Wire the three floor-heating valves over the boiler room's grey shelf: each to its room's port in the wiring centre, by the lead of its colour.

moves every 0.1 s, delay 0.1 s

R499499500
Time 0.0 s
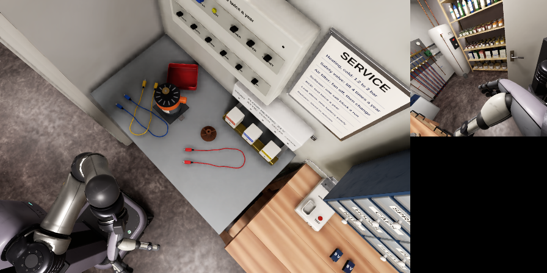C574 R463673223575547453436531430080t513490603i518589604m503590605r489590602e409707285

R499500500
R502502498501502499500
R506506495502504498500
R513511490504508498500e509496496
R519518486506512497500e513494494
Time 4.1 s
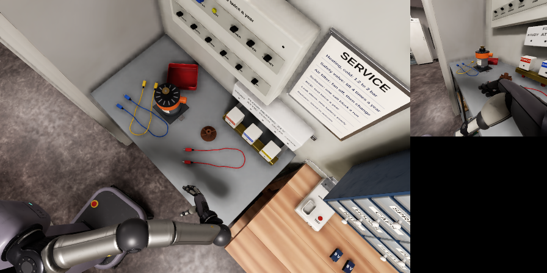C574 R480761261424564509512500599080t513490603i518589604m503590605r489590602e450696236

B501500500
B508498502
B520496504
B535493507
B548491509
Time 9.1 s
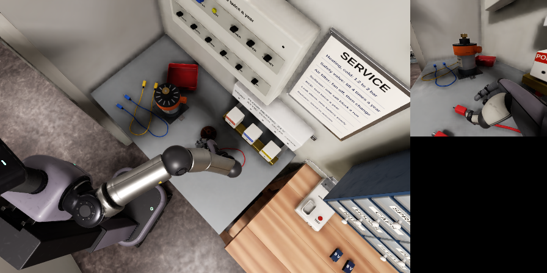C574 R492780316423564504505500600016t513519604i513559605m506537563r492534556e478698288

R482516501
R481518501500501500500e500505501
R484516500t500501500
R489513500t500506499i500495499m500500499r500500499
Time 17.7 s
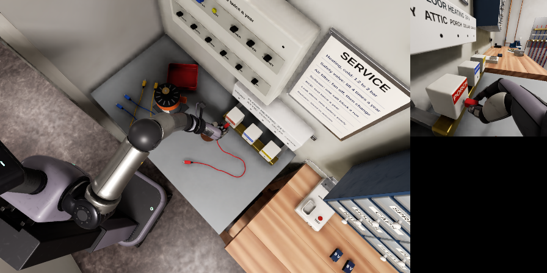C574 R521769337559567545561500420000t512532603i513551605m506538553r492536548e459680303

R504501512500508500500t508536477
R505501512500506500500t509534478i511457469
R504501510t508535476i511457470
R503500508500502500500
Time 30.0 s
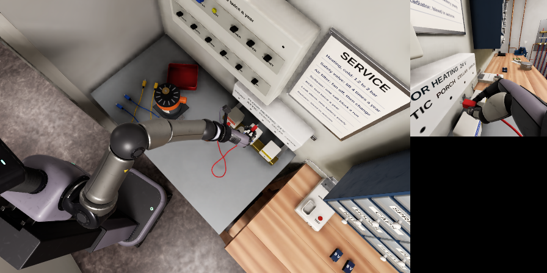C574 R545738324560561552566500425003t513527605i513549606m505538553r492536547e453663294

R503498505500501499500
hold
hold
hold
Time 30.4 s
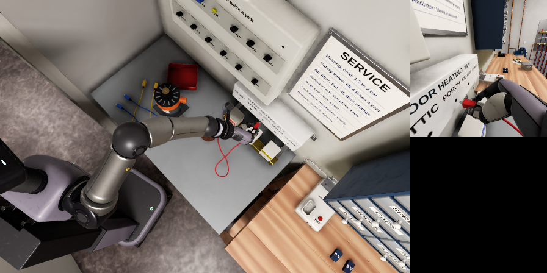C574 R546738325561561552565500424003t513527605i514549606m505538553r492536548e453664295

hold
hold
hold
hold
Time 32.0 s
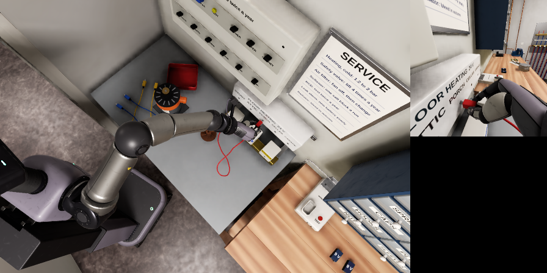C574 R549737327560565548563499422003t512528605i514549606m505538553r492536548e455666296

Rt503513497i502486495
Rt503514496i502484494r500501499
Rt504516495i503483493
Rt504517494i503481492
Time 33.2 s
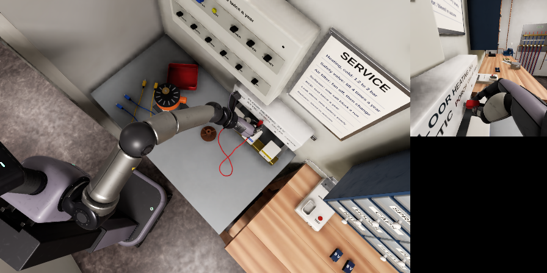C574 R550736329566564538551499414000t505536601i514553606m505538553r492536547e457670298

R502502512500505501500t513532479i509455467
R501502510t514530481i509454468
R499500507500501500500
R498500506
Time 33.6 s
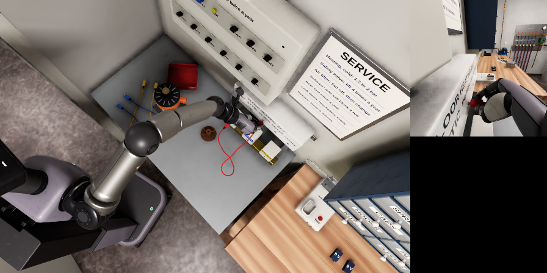C574 R551737331568565535546499411000t503539600i514554607m505538553r492537547e458672298

Rt516527483i509453467
hold
hold
hold
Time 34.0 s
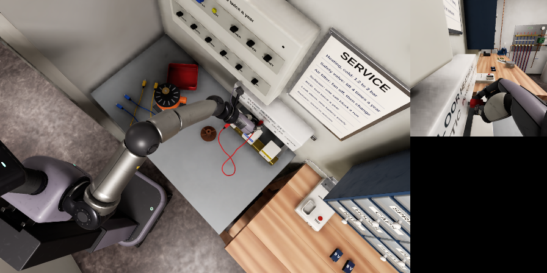C574 R551737331568565534546499411000t504539600i514555607m505538553r492537547e458673299

hold
hold
Rt516527483i510452466
hold
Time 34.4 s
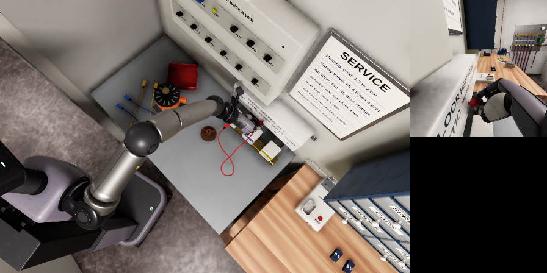C574 R551737331568565534546499411000t504539600i514555607m505538553r492537547e458673299

hold
R499500503
R500499500t512519490i506463480
Rt504507498i501486496
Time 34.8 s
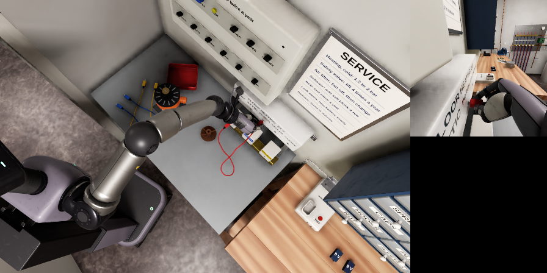C574 R551737331568565534546499411000t504538601i514554607m505538553r492537547e458672298

Rt500499500i500501500
Rt501499500i500503500
R499499501t501498500i500504500
Rt501497500i500503500
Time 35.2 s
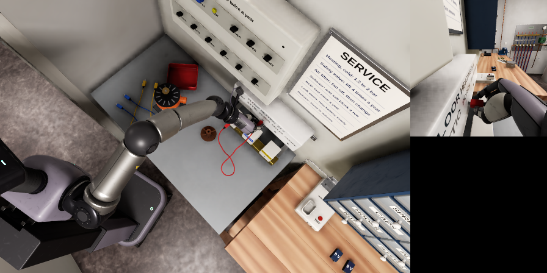C574 R551737332568565535546499411000t504536601i514558607m505538553r492537547e458672298

Rt505487502i500504499m500499504r500499504
Rt506488503i499502499m500498506r500497505
Rt507490503i499499499m500499507r500498505
Rt504495501i499497499m500500505r500499505
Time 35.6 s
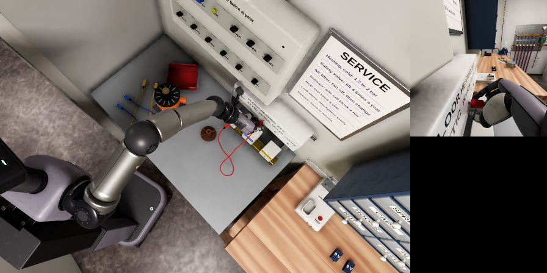C574 R551737331568565535547499411012t509524604i513561606m505536558r492534551e458672298

Rt503497501m500500504
R498499498501496498500m500500502r500500503
R497500496502493496500m500500502
R497500494503489495500
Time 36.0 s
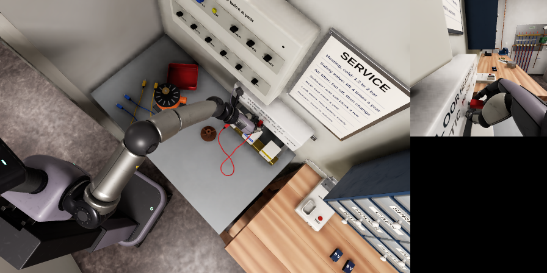C574 R551737331567564538549499413013t512521604i513558605m505536562r492534555e458671298

R496500494504488495500
R496500494504488495500e484496510
R496501494504489495500
R496501495503490496500
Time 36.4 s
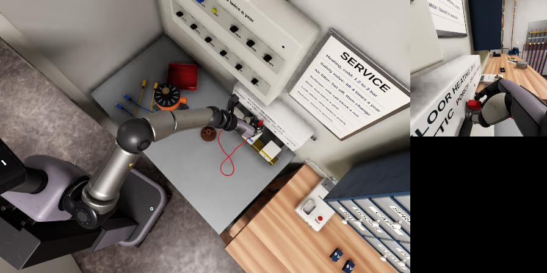C574 R550737329565558549560500420013t512521604i513558605m505536562r492534555e453669301

R497501495503492497500
R497501495502493498500
R498500496502495498500e501497498
R498500497502496499500e502497497
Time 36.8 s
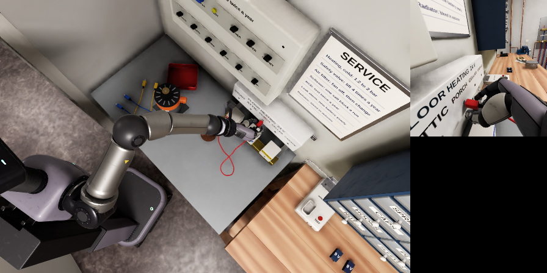C574 R549738328563554556567500426013t512521604i513558605m505536562r492534555e451669301

R498499499502497499500
hold
hold
hold
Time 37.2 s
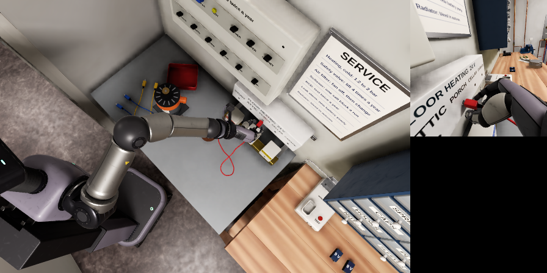C574 R549738328561553559569501427013t512521604i513558605m505536562r492534555e452668300

hold
R498500498t501502500i500497500
R498501497t501505499m500500499
R499502497t500503500m500501500
Rt500504500i500496500
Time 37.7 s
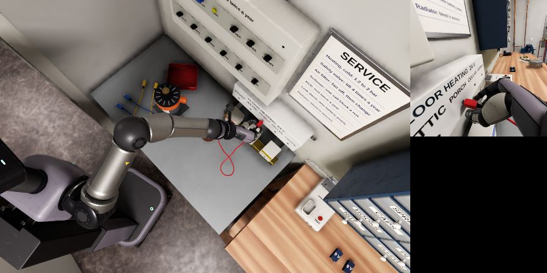C574 R549738327561553559569501427010t513524604i513556605m505536562r492534555e453668300

Ri500496500m500500501
Rt500504500i500495500
Rt500504500i500495500
Rt500504500i500497500
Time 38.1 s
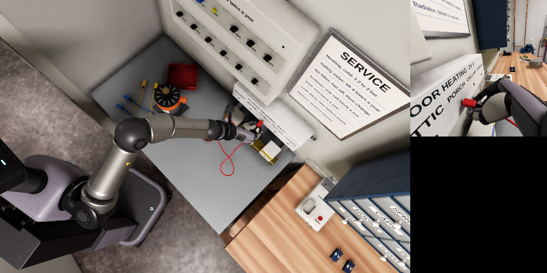C574 R549739327561553559569501427005t513527604i513552605m506537563r492534555e453668300

Rt500503499i500496499m500500499
Rt501507497i502492497m500500498r500500498
Rt501511496i502489496m500500497
Rr500500498
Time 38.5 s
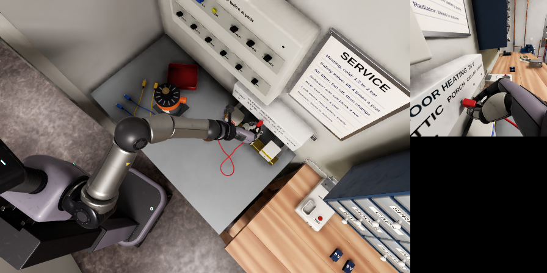C574 R549739327561553559569501427003t513528604i513550605m506537562r492534554e453668300

R498498500t501511497m500500497r500500498
Rm500500497r500500498
Rr500500498
Rm500500497r500500498
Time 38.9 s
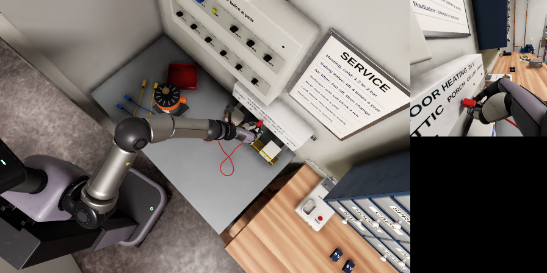C574 R549739327561553559569500427003t513528604i513550605m506537558r492534552e453668300

hold
Rm500500497r500500498
R498498501499502499500t503521491i504480491
R498496504499505499500t505534482i507468481m500501499r500501498
R498496507500508499500t506539475i509463474m500501499
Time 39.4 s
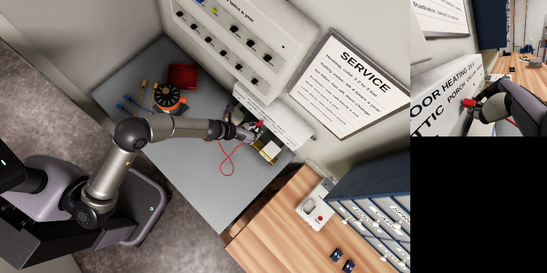C574 R549738327563553557567500426001t513529604i513550605m506537554r492534549e452669301

R498496509500510500500i509463473e487513519
R500498512501510500500t507538475i509462473m500500499r500501499e491513515
R501499513500510500500e498512510
R502500513500508500500t508537476i509460472m500500499r500501499
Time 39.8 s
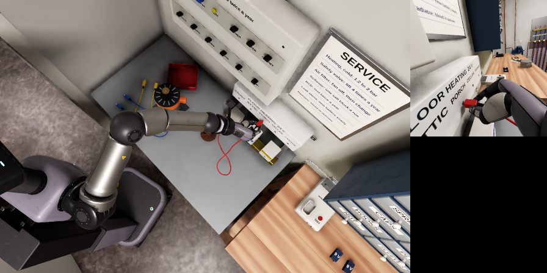C574 R549737329569553550559500419000t509532602i513551605m506538554r492536548e448672306

R503501512500506500500
R504501510
R503501509500502500500
hold
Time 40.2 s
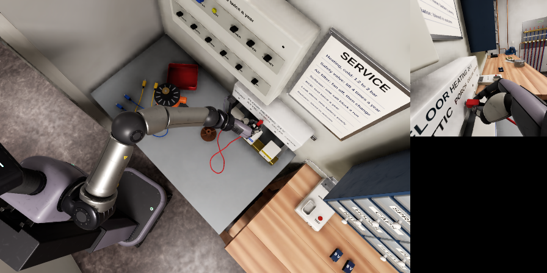C574 R549737330572553545553500415000t507535601i513553606m506538553r492536547e450674306

hold
R501501506
hold
hold
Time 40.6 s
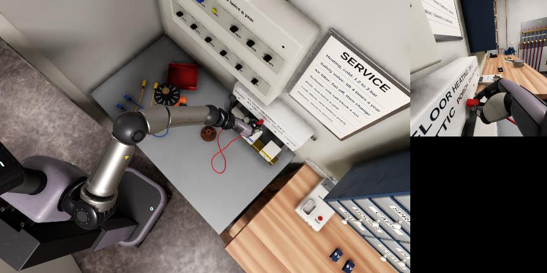C574 R550737330572553544553499415000t507535601i513553606m506538553r492536547e450674306

hold
R501501507500500501500
R501501508500501501500
hold
R501501509500501500500
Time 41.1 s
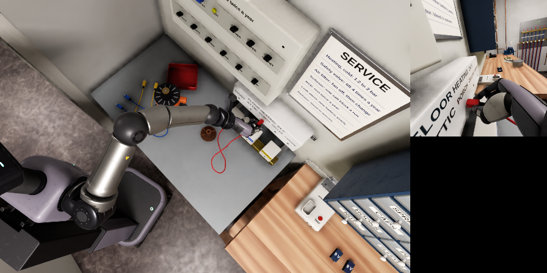C574 R550737331573553543551500414000t507535601i513554606m506538553r492536547e451674306

hold
hold
hold
R502501507
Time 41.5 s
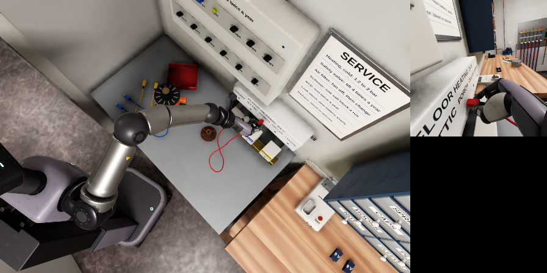C574 R550737331573553542550499414000t507536601i513554606m506538553r492536547e451674306

hold
hold
R502501508501500500500
R503501508501501500500
hold
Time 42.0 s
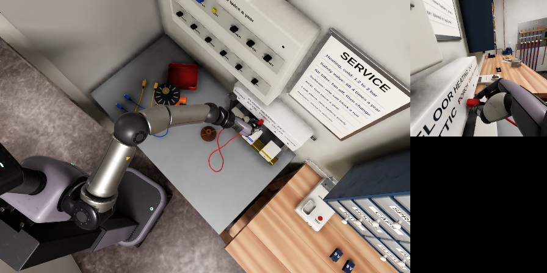C574 R550737331574553542550500413000t507536601i513554606m506538553r492536547e451674306

R503501509500501500500
hold
Rt512531479
hold
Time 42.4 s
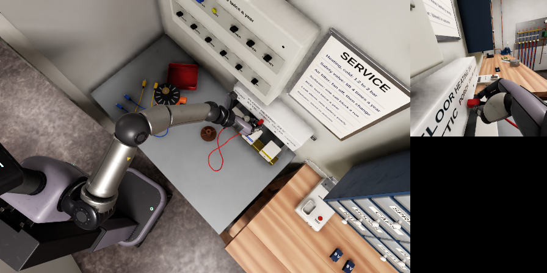C574 R550737331575553540548500412000t506537601i513555606m506538553r492537547e452675306

hold
hold
hold
hold
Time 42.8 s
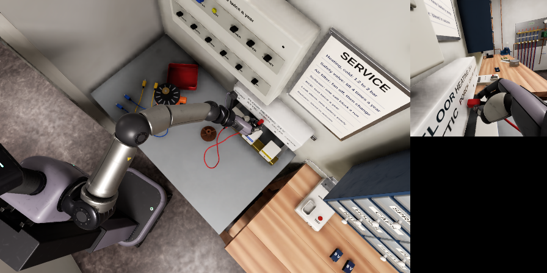C574 R550737331575553540548500412000t506537600i513555606m506538553r492537547e452675306

hold
hold
R502502507
R500500503t511525485i508460477
R498499499t510522489i506463481
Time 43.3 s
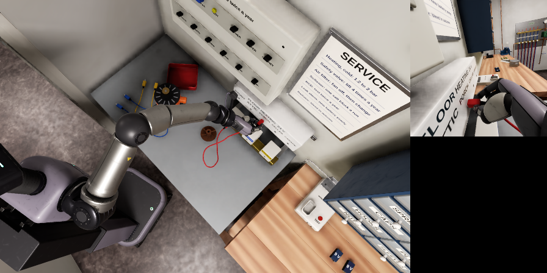C574 R550737331575553540548500412000t506537600i513555606m506538553r492537547e452674306

R498499498t509514494i504472487m500500502r500499501
R499499497t507497501i501490496m500500505r500499504
R500499498t507485502i499505499m499499509r500497506
R499497497t506484503i498508500m499499507r500498506
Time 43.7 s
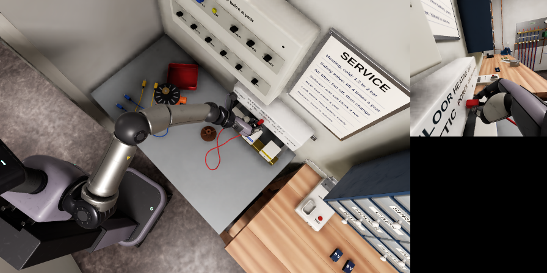C574 R550737330574553541549500413001t508532602i514553605m506537556r492535550e451673305

R492492492t505485502i499508500m500499505r500499506
R482486488t501493501i499505500m500500502r500500505
R467479486500497500500t500499500i500501500r500500502
R453473485500493500500r500500499
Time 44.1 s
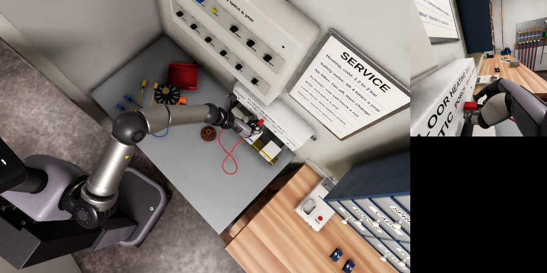C574 R547735328574553541549500413019t514517605i513561605m505536562r492534557e446669305

R442470488500490501500i500499500e453457482
R435471492499488501500e459453467
R431475498499486501500e463455459
R429480503499485501500e465461457
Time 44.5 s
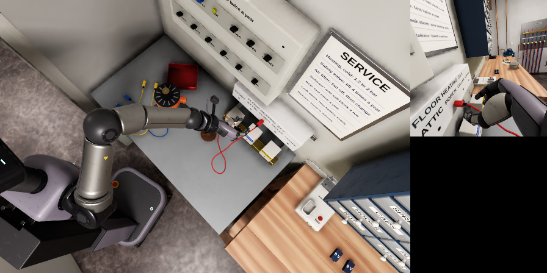C574 R529726325569554549558500418017t513518605i513560605m505536562r492534555e432655297

R428485509499484501500e466469461
R427491514499484501500e472475462
R427498517499483501500e480481466
R428505520499482501500e491485469
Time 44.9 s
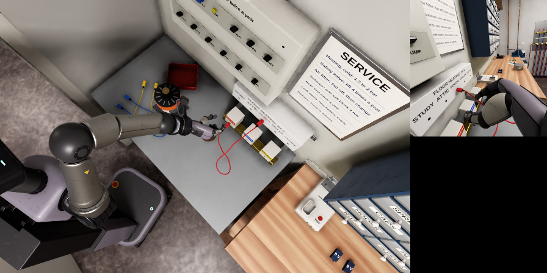C574 R506722328559555559571500429017t513518605i513560605m505536562r492534555e422646285

R430510522499481501500e493490478
R431514523499480501500e500494485
R433517525499480501500e504498493
R433520525499479501500e512501499
